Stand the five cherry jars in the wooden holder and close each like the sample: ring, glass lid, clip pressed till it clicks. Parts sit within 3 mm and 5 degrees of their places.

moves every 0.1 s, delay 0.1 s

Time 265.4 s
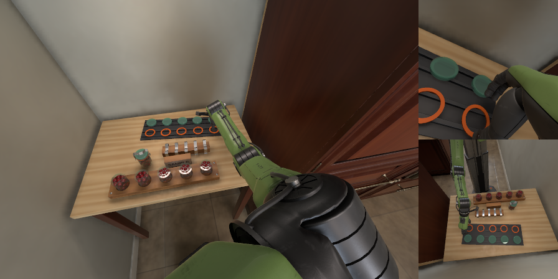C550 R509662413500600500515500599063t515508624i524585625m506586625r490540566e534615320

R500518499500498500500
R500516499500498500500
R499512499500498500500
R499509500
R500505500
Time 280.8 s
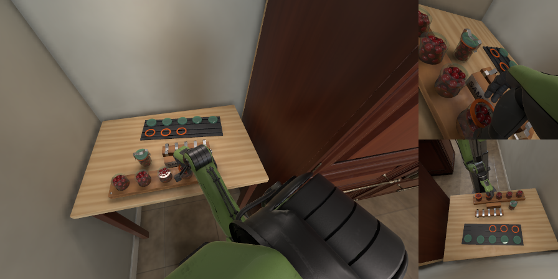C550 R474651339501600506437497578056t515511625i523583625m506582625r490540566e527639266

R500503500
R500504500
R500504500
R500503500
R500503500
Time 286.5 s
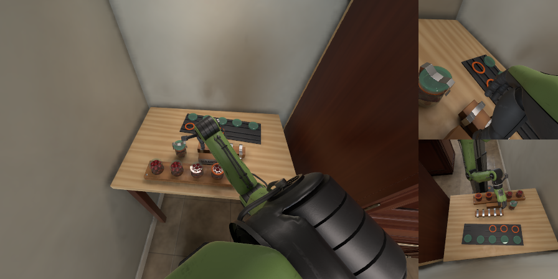C550 R495646373502600502489499599063t515508625i523586625m506586625r490540566e541629299

R527510544499517501500
R527510544500516501500
R528511544500515501500
R528511544500513501500
R527516543500510500500
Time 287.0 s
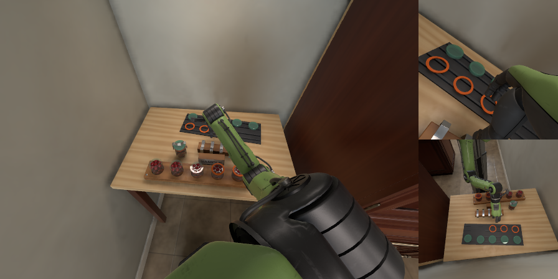C550 R508651396500600499518500598063t515508625i523586625m506586625r490540566e542621312

R524521538500506500500
R517522526
R509520513
R503512504
hold
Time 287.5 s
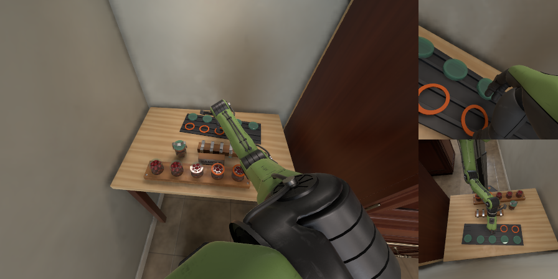C550 R517662410500600499526501597063t515508625i523586625m506586625r490540566e540616318

R500500500
hold
hold
R499507499500499500500
R499514498500498500500
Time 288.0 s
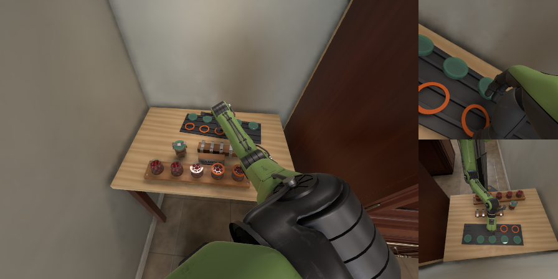C550 R517663410500600500525500597063t515508625i523586625m506586625r490540566e540617318

R499517498500497500500
R500516500
R500512500500498500500
R500508500
R500505500
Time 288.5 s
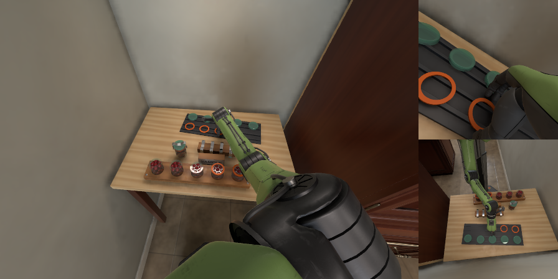C550 R517670410500600499522501598063t515508625i523586625m506586625r490540566e539618317

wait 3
Rt500501500i500499500m500499500
Rr500500499
hold
Rt500503500i500497500m500497500r500499500
Rt500501500i500499500m500499500r500499500
Rt500501500r500500499
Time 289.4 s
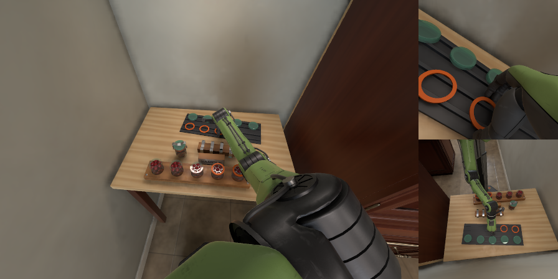C550 R517671410500600499521501598059t515510625i523584625m506584625r490540566e539618317

Rt500501500i500499500m500499500r500501500
Rr500501500
Rt500503500i500497500m500497500r500500501
Rt500501500i500499500m500499500
Rt500501500r500500499
Rt500501500
hold
hold
Rm500499500
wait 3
Ri500499500
hold
hold
R499487498501501500500
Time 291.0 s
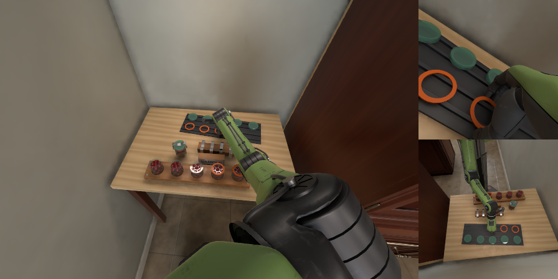C550 R517671410500600499521501598055t515511625i523582625m506582625r490540565e539618317

R497473494501503500500
R494462485500503500500
R489461474
R484467464500498500500
R480477456500495500500
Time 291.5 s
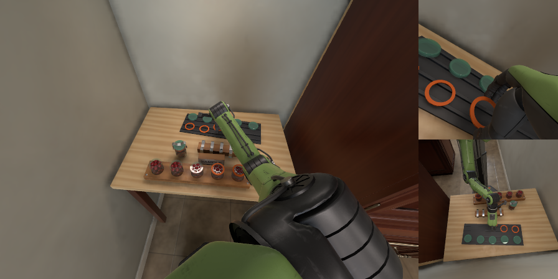C550 R513654400500600501524499597055t515511625i523582625m506582625r490540565e544621313

R478486451499492500500
R478490449499489500500
R477491449499487500500
R476491449499485500500
R476492449499484500500
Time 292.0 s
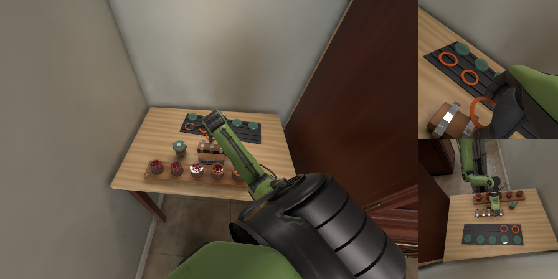C550 R502647375500600501504499600055t515511625i523582625m506582625r490540565e546629299

R476492448499483500500
R477492449499482500500
R477493450499481500500
R477498452499480500500
R479504456499481500500
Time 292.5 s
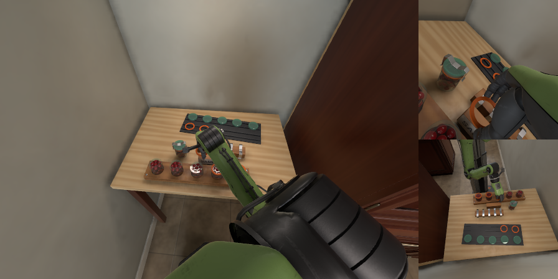C550 R491644350500600500472500596055t515511625i523582625m506582625r490540565e541636282

R485511468499486500500
R491515481499492500500
R496512492500496501500
hold
hold
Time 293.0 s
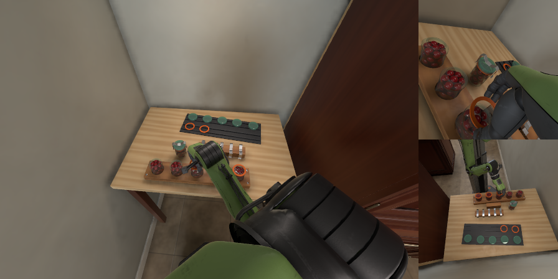C550 R487649340500600500459500591055t515511625i523582625m506582625r490540565e539638271

R499500500499500500500
hold
hold
R501502499
R501504498
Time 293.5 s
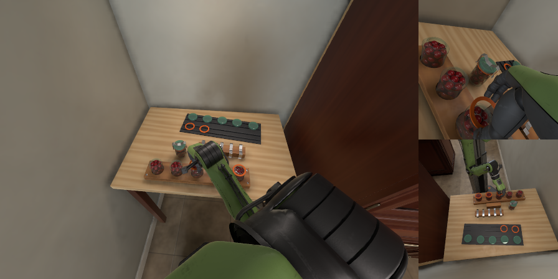C550 R487649340500600500459500591055t515511625i523582625m506582625r490540565e539638271

R501506498
R500506499
R500506500
R500506500500499500500
R500506500
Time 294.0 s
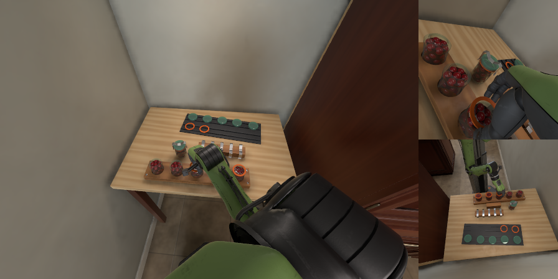C550 R487652340500600500458501591055t515511625i523582625m506582625r490540565e540638269

R500505500
R500504500
Rt500502500
R500501500
hold
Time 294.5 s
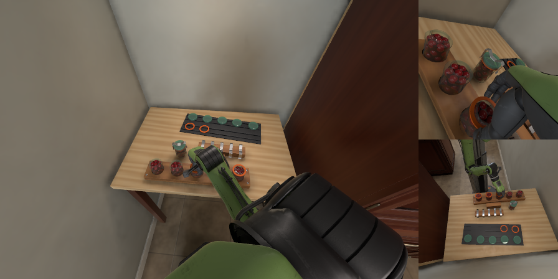C550 R487654340500600500458501591055t515511625i523582625m506582625r490540565e541638269

hold
Rt500501500
Rt501500500
Rt500498500i500502500m500502500
Rt500497500i500503500m500503500
Ri500503500m500503500
Ri500502500m500503500
Rr500500501
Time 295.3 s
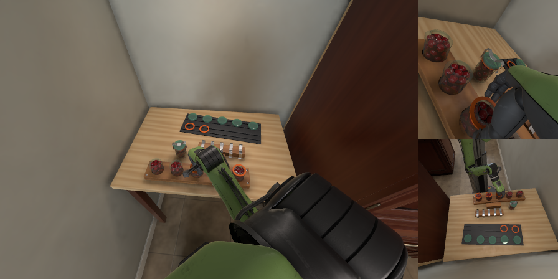C550 R487654340500600500458500591062t515508625i523585625m506586625r490540565e541638269

Ri500501500
R500493501
R500481503500502500500
R501470513500505500500
R502467527500509500500
R503475540500513500500
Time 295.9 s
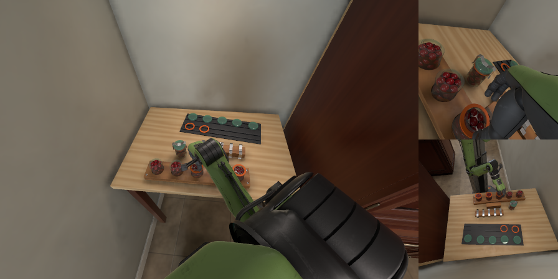C550 R487643345500600500464500593063t515508625i523585625m506586625r490540566e538637279

R504490549500514500500
R506502553500513500500
R506507554500512500500
R506509554501511500500
R506510555501510500500
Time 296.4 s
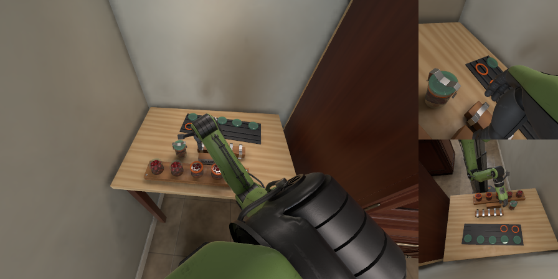C550 R490643371500600499486501599063t515508625i523586625m506586625r490540566e536630299

R506510555501509500500
R506509555501507500500
R506510554501506500500
R507512553501505500500
R506518550
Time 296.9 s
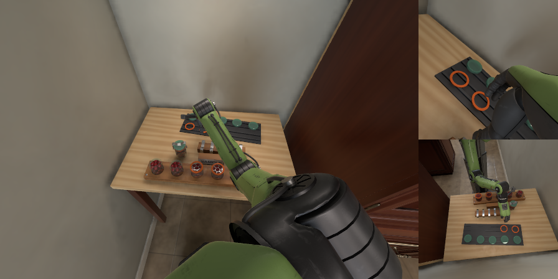C550 R492648399500600499499501600063t515508625i523586625m506586625r490540566e530620314

R506527546
R504531534
R503529519501498500500
R501521506
hold
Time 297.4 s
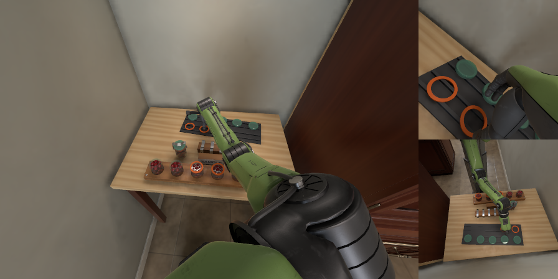C550 R494661414500600499499501600063t515508625i523586625m506586625r490540566e525612322

hold
R500500500
hold
hold
R499507500500499500500
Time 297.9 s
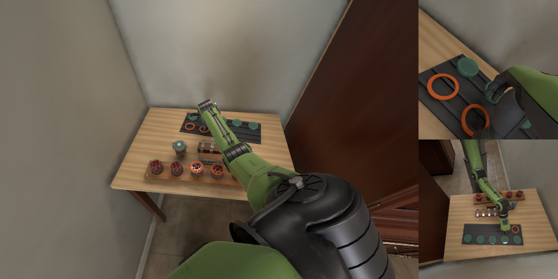C550 R494662414500600500499500600063t515508625i523586625m506586625r490540566e525612322

R499514499
R499518499500499500500
R500516500500499500500
R500512500500499500500
R500508500500499500500
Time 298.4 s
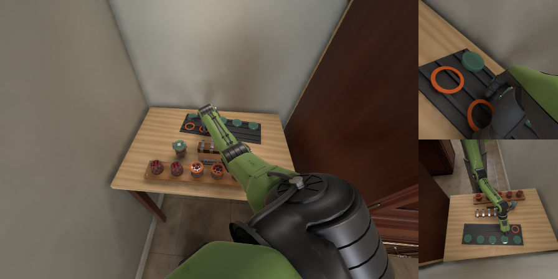C550 R494669414500600500497500600063t515508625i523586625m506586625r490540566e524612322

R500505499
R500503500
hold
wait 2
Rt500505500i500495500m500495500
hold
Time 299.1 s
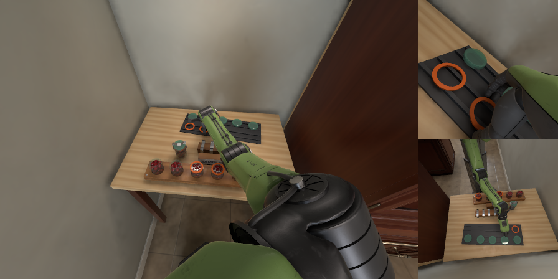C550 R494671414500600500496500600062t515508625i523585625m506586625r490540566e524612322

Rt499500500i501500500m500499500
Rt500501500i501500500m500500499
Rr500500499
Ri500498500m500499500
Rt500502500i499498500m500498501r500500501
Rt500501500i499499500m500500501r500500501
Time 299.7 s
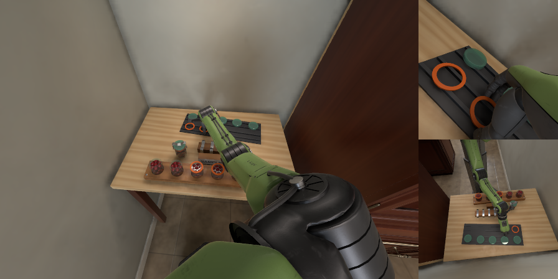C550 R494671414500600500496500600056t515511625i524582625m506583625r490540565e524612322

Rr500500499
Rt500501500i500499500m500500499r500500499
Rr500500499
Rm500499500
hold
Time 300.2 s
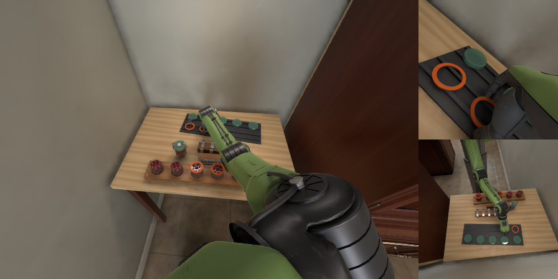C550 R494671414500600500496500600054t515512625i524581625m506582625r490540565e524612322

hold
R500487500500501500500
R499472499500502500500t500501500
R498458495500502500500
R495453488500502500500
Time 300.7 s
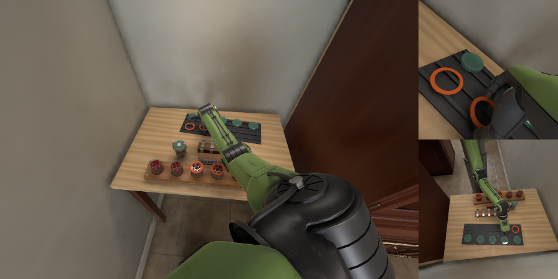C550 R494663414500600500498500600054t515512625i524581625m506582625r490540565e525613322

R490455478500500500500
R485464467500497500500
R480477457499493500500t500501500
R478486452499490500500
R477491449499488500500
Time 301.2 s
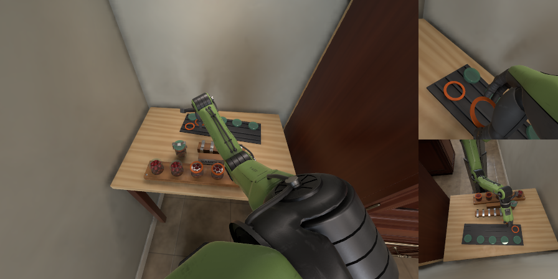C550 R487645399500600500493500600054t515512625i524581625m506582625r490540565e527621313

R477493449499487500500
R476494449499486500500i500499500
R476495449499485500500t500501500
R476494449499483500500
R476494449500482500500m500499500
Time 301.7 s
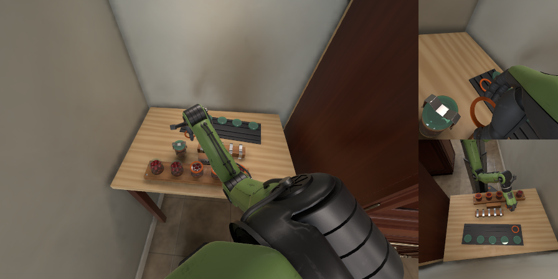C550 R476641373500600500469500595053t515513625i524581625m506582625r490540565e523630298

R476495450500481500500
R477498451499481500500
R479507454499482500500
R481516459499484500500t500502500
R487522472499489500500
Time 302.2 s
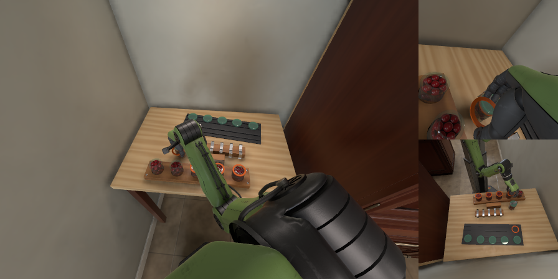C550 R466642348500600500440500580053t515513625i524581625m506581625r490540565e516635280

R493522486500495500500i500499500
R497515495
Rm500499500
R499500500500500500500i500499500
hold
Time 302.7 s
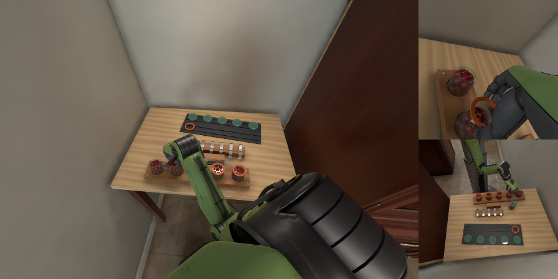C550 R463649343500600500434500575051t515514625i524580626m506581625r490540565e516636274

R500500500
R501501498i500499500
R503502497
R502502497
R501503499m500499500
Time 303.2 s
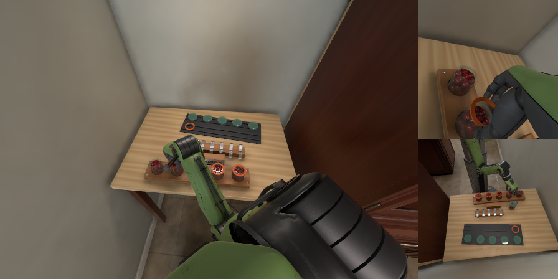C550 R464649342500600500434500575051t515514625i524579626m506580625r490540565e516636273

R500504500t500501500
R500505500
R500504500i500499500
R500503500
Ri500501500m500501500
